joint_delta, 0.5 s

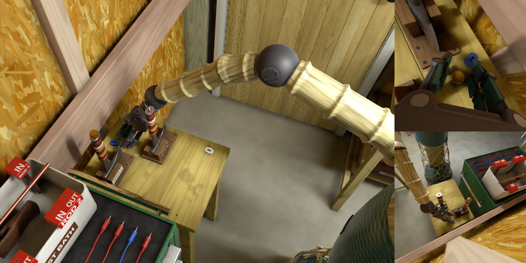R joints 108 -7 14 60 41 -31 91, 994 110 37, 26 57 -78, 91 -42 0, 42. Torso joints 560. Camera 285 525 1215, 36 -43 -82, -76 -65 0

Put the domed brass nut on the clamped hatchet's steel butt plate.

R496501501498500502497480
